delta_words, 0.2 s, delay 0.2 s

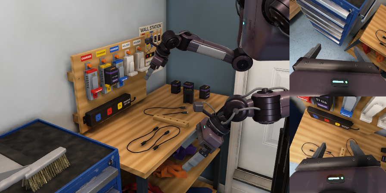R 7 430 1369, -49 83 26, 23 -16 96, 80. L 112 497 748, -64 76 7, 9 -1 100, 110. Base. Camera 719, -1 37 93, 100 3 0

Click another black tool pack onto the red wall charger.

R right 42 down 27 away 56 tipaway 3 ccw 14 tipright 10 L right 0 B500500500
